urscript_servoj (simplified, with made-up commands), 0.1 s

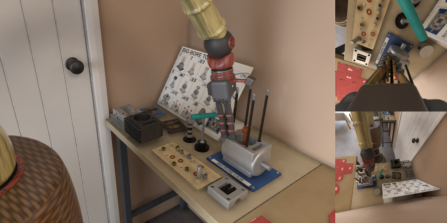R joints 13 32 32 77 -17 36 -101, 663 -200 123, 5 -19 -98, 98 19 1, 8. Torso joints 265. Base. Camera -58 -507 562, 71 54 -44, 61 -79 0
servoj([0.2352, 0.5601, 0.5507, 1.3354, -0.3039, 0.6228, -1.7595])
rq_move(239)
set_torso([0.265])
set_base([0.000, 0.000, 0.0000])

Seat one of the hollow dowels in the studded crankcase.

servoj([0.2353, 0.5628, 0.5483, 1.3350, -0.2980, 0.6332, -1.7661])
rq_move(237)
